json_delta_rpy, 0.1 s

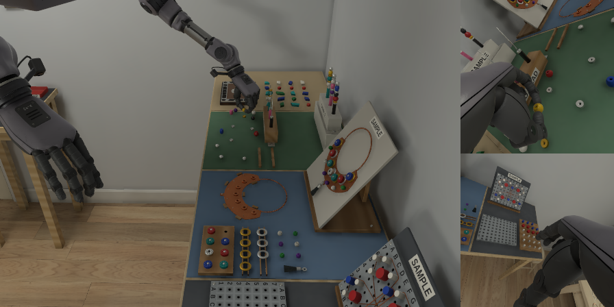R 430 -399 373, 0 0 -100, 100 0 0, 96, tips 15 -12 123, 26 105 124, 5 106 125, -16 106 122, -40 102 103. L 298 487 46, 3 -1 -100, -96 28 -3, 4, tips 16 -32 108, 22 -57 110, 5 -43 69, -11 -40 61, -27 -38 55. Base. Camera 942 -742 777, -42 72 -55, 87 49 -1

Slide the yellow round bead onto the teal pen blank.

{"left": {"position": {"x": 3.6, "y": 5.3, "z": 19.6}, "rotation": {"roll": 0.1, "pitch": 0.1, "yaw": 3.5}, "grip": 0.00, "ring": {"ring_x": 0.0, "ring_y": -0.5, "ring_z": -1.3}}}
